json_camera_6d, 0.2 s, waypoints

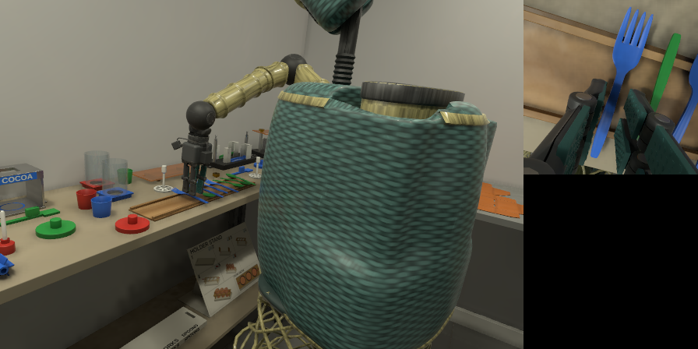R -218 41 1112, -16 94 30, 53 -17 83, 21. Base. Camera 404, 10 -96 -26
{"arm": {"position": [-0.218, 0.041, 1.112], "rotation": [-0.830, -0.291, 0.475, 0.534, -0.172, 0.828], "gripper": 0.021}, "base": [0.000, 0.000, 0.000]}

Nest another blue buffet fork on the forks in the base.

{"arm": {"position": [-0.220, 0.054, 1.116], "rotation": [-0.837, -0.290, 0.465, 0.524, -0.174, 0.834], "gripper": 0.020}, "base": [0.000, 0.000, 0.000]}
